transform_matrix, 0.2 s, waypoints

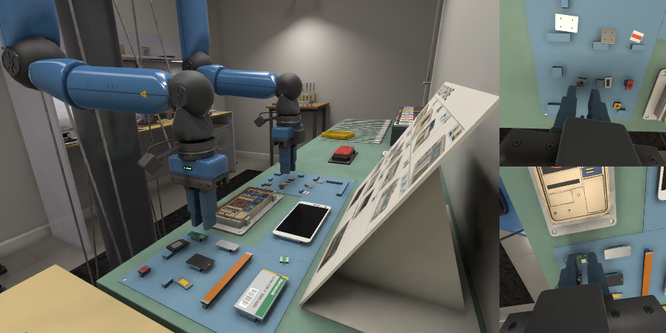R 360 -152 41, 0 0 -100, 100 0 0, 17. L 381 203 37, 0 -1 -100, -15 -99 1, 20. Base. Camera 666 -489 282, -49 82 -30, 86 50 -4
right matrix: -0.001 1.000 0.000 0.360 1.000 0.001 0.000 -0.152 0.000 0.000 -1.000 0.041; gripper: 0.017
left matrix: 0.989 -0.146 0.001 0.381 -0.146 -0.989 -0.010 0.203 0.002 0.010 -1.000 0.037; gripper: 0.020
base: 0.000 0.000 0.000

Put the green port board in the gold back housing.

right matrix: -0.002 1.000 0.000 0.360 1.000 0.002 0.000 -0.152 0.000 0.000 -1.000 0.041
left matrix: 0.989 -0.150 0.000 0.382 -0.150 -0.989 0.001 0.206 0.000 0.000 -1.000 0.034
